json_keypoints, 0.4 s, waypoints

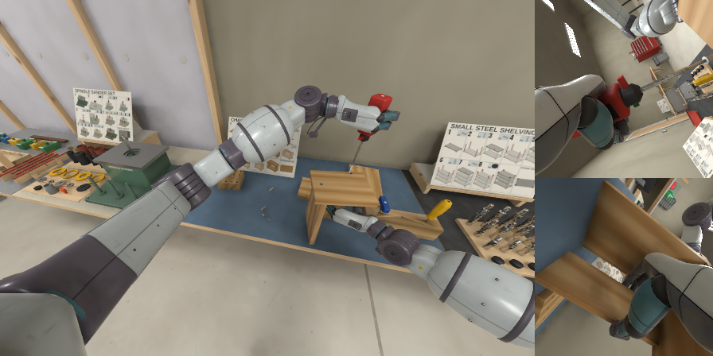R 744 -151 923, 98 18 1, -18 98 -1, 73, tips 21 9 153, 30 103 155, 6 103 155. L 790 -229 1231, 50 -86 -6, 86 50 -11, 0, tips 13 -55 141, 27 -38 131, 8 -43 97. Base. Head 13 41. Camera 202 18 1443, 74 17 -65, 22 -98 0
{"right": {"points": [625.4, -172.3, 922.6, 751.8, -197.0, 924.0, 735.3, -105.2, 922.6], "thumb": [21.2, 9.3, 153.5], "index": [29.8, 102.8, 154.7], "middle": [6.1, 103.0, 154.7]}, "left": {"points": [730.3, -124.9, 1238.0, 798.9, -223.5, 1229.8, 781.8, -233.5, 1232.0], "thumb": [13.3, -55.5, 141.0], "index": [27.4, -38.2, 131.0], "middle": [7.7, -43.0, 96.8]}, "base": [0.0, 0.0, 0.000], "head": [0.222, 0.714]}

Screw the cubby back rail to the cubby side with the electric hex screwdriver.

{"right": {"points": [625.1, -171.9, 922.7, 750.1, -189.2, 924.1, 736.3, -112.3, 922.7], "thumb": [22.4, 52.3, 145.5], "index": [29.5, 75.3, 150.7], "middle": [6.5, 88.0, 152.3]}, "left": {"points": [730.9, -126.0, 1234.2, 799.5, -224.7, 1227.1, 782.4, -234.8, 1229.4], "thumb": [17.9, -76.1, 132.1], "index": [26.8, -34.6, 127.8], "middle": [8.5, -38.5, 92.6]}, "base": [0.0, -0.1, 0.000]}
